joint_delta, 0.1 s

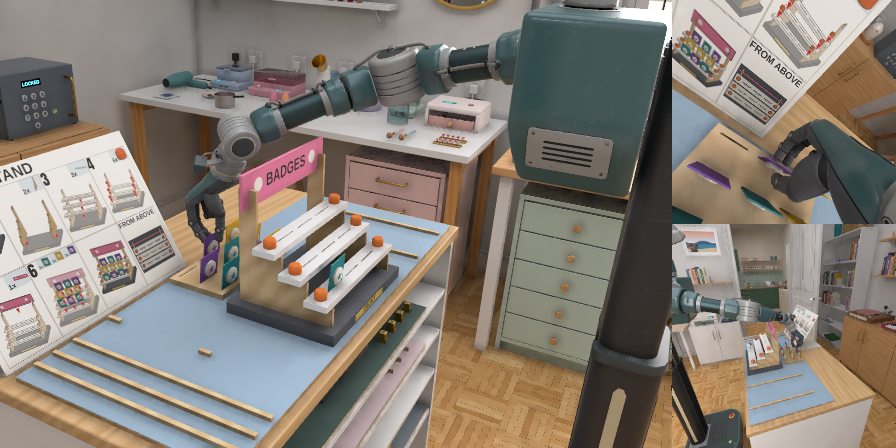R joints 76 8 -104 48 69 -52 51, 689 1 71, -22 -1 -98, 98 0 -22, 16, tips 15 31 125, 24 62 125, 6 62 126, -10 40 66, -21 39 60. Torso joints 808. Base. Camera -57 938 624, 41 -82 -40, -89 -46 4

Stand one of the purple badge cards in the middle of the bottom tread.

R500500500500500500500491t500506500i500495500m500495500r500500500l500500500 B500500500
